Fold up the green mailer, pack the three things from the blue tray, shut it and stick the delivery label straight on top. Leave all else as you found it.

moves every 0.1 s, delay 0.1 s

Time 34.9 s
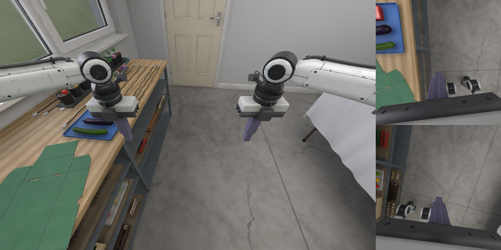C545 R556603337500600500600500500000e613535284 L446603337500600500600500499000e389532284 E500545

B561500500
B557500500
B551500500
B544500500
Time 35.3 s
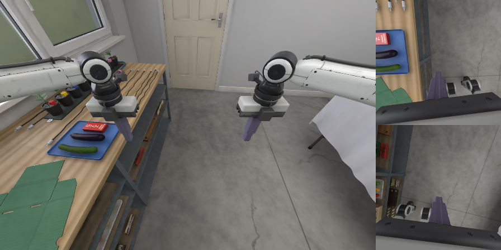C545 R556603337500600500600500500000e613535284 L446603337500600500600500499000e389532285 E500545

B536500500
B526500500
B516500500
hold
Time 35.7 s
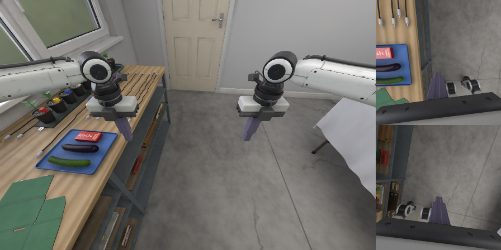C545 R556603337500600500600500500000e613535286 L446603337500600500600500499000e389532286 E500545

B501500503
B499500510
B500500517
B500500524
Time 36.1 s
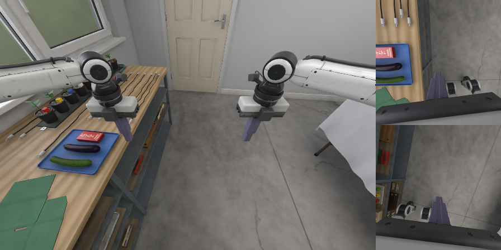C545 R556603337500600500600500500000e613535287 L446603337500600500600500499000e390532289 E500545

R499500500 L499500500 B501500530
B501500537
B500500543
B500500549
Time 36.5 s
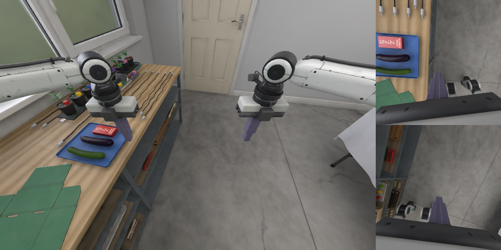C545 R556603337500600500600500500000e614535285 L446603337500600500600500499000e390532289 E500545

R499499500 B500500554
B500500560
B500500564
L499500499500499500500 B500500568
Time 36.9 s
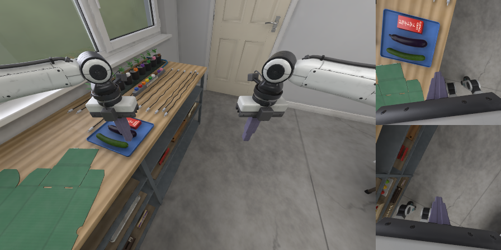C545 R556603337500600500600500500000e614535285 L446603337500600500600500499000e391532290 E500545

R500500500 B500500572
B500500576
B500500578
B500500580
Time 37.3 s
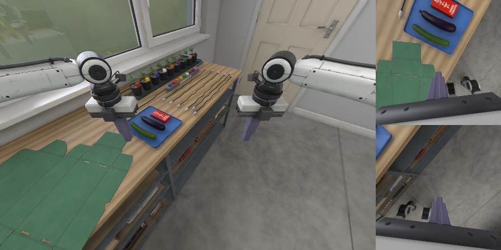C545 R556603337500600500600500500000e614535284 L446603337500600500600500500000e391532291 E500545

R500500500 B500500581
B500500582
B500500583
B500500583
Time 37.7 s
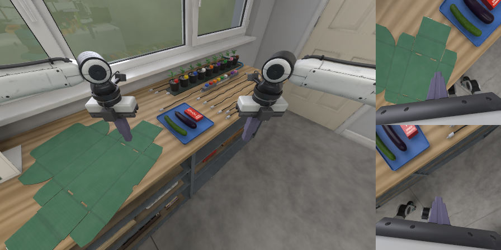C545 R556603337500600500600500500000e614535284 L446603337500600500600500500000e391532291 E500545

B500500582
B500500580
B500500578
B500500576
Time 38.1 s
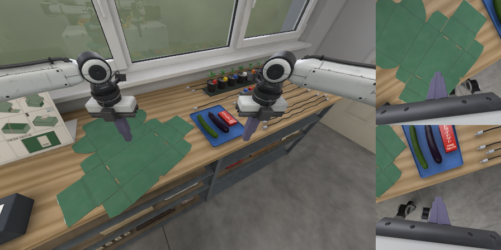C545 R556603337500600500600500500000e614535284 L446603337500600500600500500000e391532291 E500545

B500500573
B500500569
B500500564
B500500560
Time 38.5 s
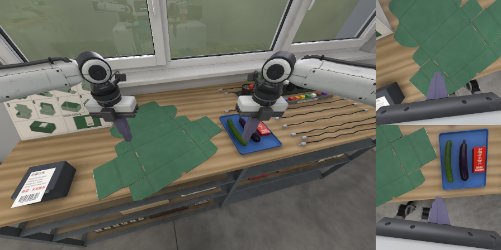C545 R556603337500600500600500500000e614535285 L446603337500600500600500500000e391532290 E500545

B500500555
B500500550
B500500544
R501500500 L501500500 B500500538
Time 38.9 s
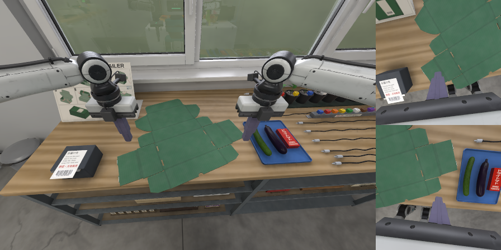C545 R556603337500600500600500500000e613535286 L446603337500600500600500500000e390532289 E500545

B500500531
B500500524
B500500518
R501500499 L501500501500501500500 B500500511
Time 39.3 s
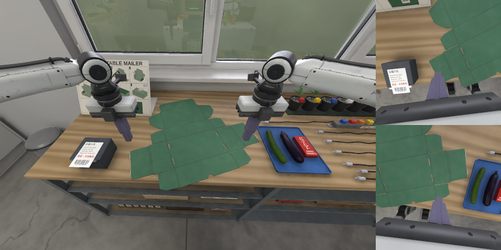C545 R556603337500600500600500500000e613535287 L446603337500600500600500500000e390532288 E500545

hold
hold
hold
hold
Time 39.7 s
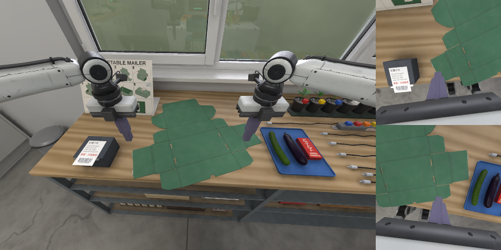C545 R556603337500600500600500500000e612535287 L446603337500600500600500499000e389532288 E500545

hold
R509512504500496500500 L511512488500496500500
R518524508500492500500 L523524476500491500500
R522529509500490501500 L527528472500490499500
R522527510500490501500 L526527472500490499500
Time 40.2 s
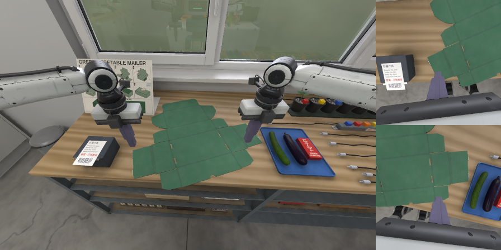C545 R560608339500600500600500506000e614537286 L451608332500600500600500506000e390534288 E500545

R521527510500490501500 L525527471500490499500
R521528509500490500500 L526528472500490499500
R521528508500491500500 L525528474500491499500e512511509
R518528508500492500500 L522528477500492499500
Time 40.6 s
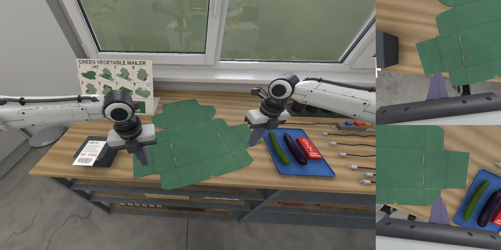C545 R569621343499600499598501521000e616543284 L462621320501600501598499521000e393540291 E500545

R511529506501495500500e499508500 L514528486500494500500
R504529502501498500500 L506529493
R501521501 L501523498
R500513500 L499514500
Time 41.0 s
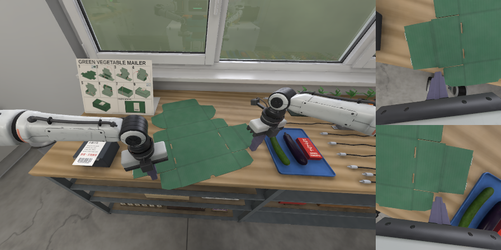C545 R575633345498600499596502529000e615547284 L469633312501600501596499529000e398545294 E500545

R500506500 L500506500500500499500
hold
R500502500
hold
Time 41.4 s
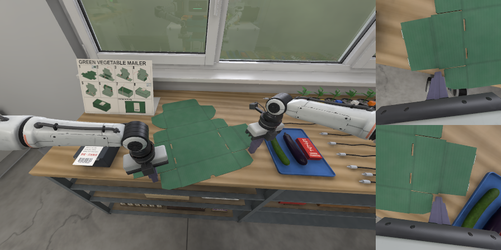C545 R575636345499600500596501529000e615549285 L469636313501600501596498530000e398547294 E500545

R499502500 L501503500
R495501499 L505502502
R491500498 L509501503
R490500498500499501500 L511501504
R493500497500500501500 L507500503
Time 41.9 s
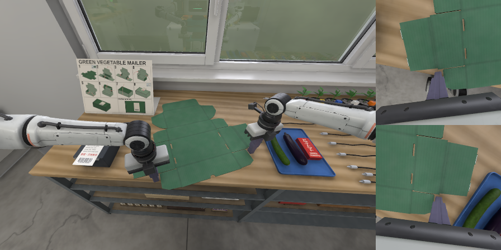C545 R573636345499600500596501529000e614549285 L470636313501600501596499530000e400547295 E500545

R493498491500502501500 L500499502500503499500
R490496481499505501500 L493497502500506499500
R484495468499509501500 L485495503501509498500
R479495457500512501500 L479494504501512498500
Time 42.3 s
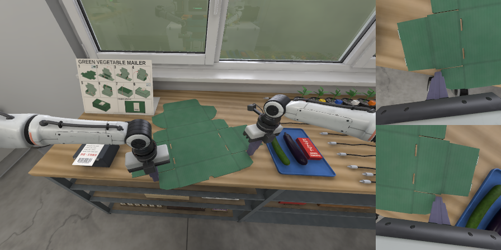C545 R571636341499600500597501526000e616548283 L469636313500600500597500526000e399547295 E500545

R476497452500513502500e513496486 L478495505501514498500
R476499453499513502500 L480497505500514498500e484492488
R480499464499511502500 L486499504500511499500
R484499475499507502500 L492499503501508499500
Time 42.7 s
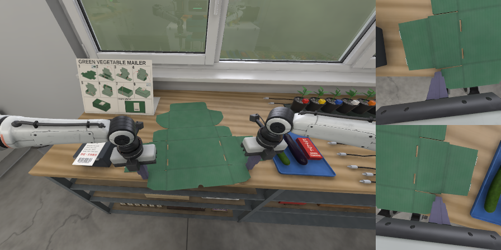C545 R564634322500600501600500507000e621547278 L458635315501600500600499507000e391544289 E500545

R490500487 L498499502
R494500495
R495500499499500502500
L504498500
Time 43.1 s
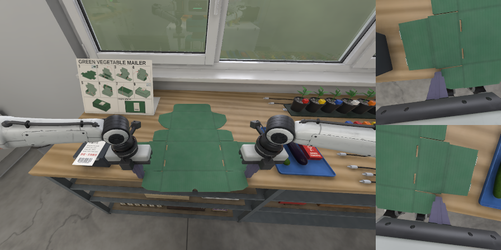C545 R561634316500600501600500500000e622547277 L455635316500600500600500500000e389544288 E500545

hold
R496499499 L504499500
R496497499
R493489500
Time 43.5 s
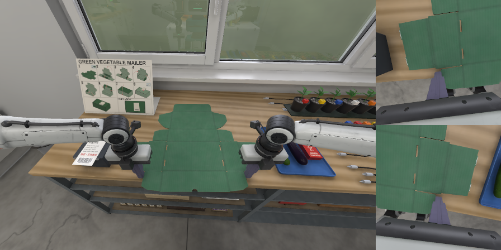C545 R561634316500600500600500500000e622547277 L455635316500600500600500500000e389544287 E500545

R490479501
R484474500
R479476500
R473484500
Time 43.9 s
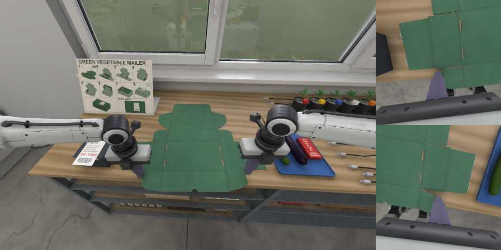C545 R557625316500600500600500500000e621545278 L455635316500600501600500500000e389544288 E500545

R467494500
R459506500
R459511500e472505525
R460517500
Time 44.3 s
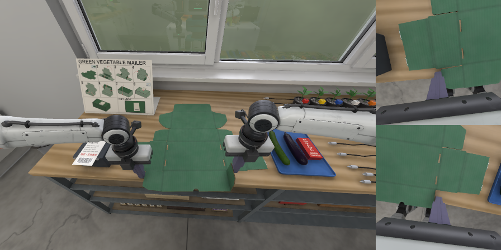C545 R542624316499600500600501500000e614545286 L456635316501600501600499500000e389544287 E500545

R465523500
R478524500
R492521500
R499512500 L502500500
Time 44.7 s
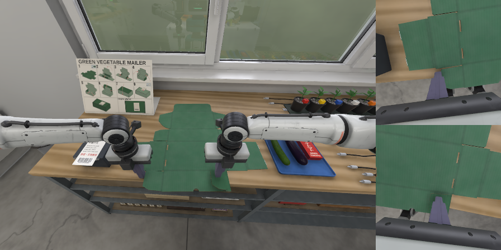C545 R530634316499600500600501500000e602550294 L456634316501600501600499500000e389544287 E500545

L504498501
L506490501
L510480501
L515475501
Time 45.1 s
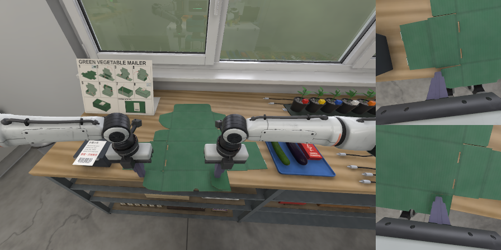C545 R530634316498600500600502500000e602551295 L456632316500600501600500500000e390543288 E500545

L521476501
L527484501
L533494501
L541506501e530504520
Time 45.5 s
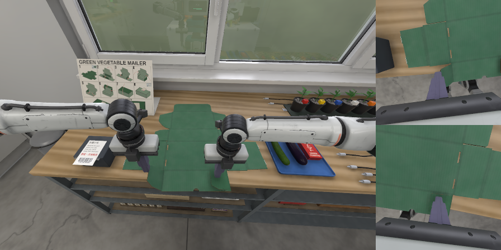C545 R530634316498600501600502500000e602551295 L464622316500600501600500500000e394539292 E500545

R500507500 L546518501e537510522
L541521501e537511519
L534523500
L521521500
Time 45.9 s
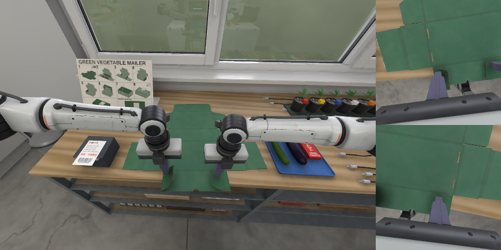C545 R530634316498600500600502500000e601551295 L482628316501600500600499500000e408542301 E500545

L509515501
L501509501
hold
hold
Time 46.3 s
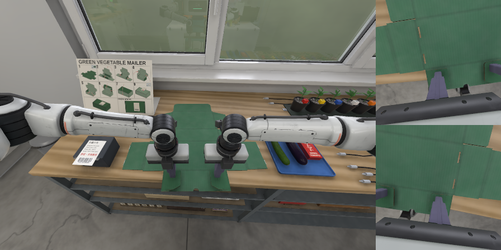C545 R530634316498600500600502500000e602551295 L486634316501600501600499500000e414546303 E500545

R501488500 L500484501
R501469501 L502467501
R500457501 L503459501
R501459503e502478501 L501463503
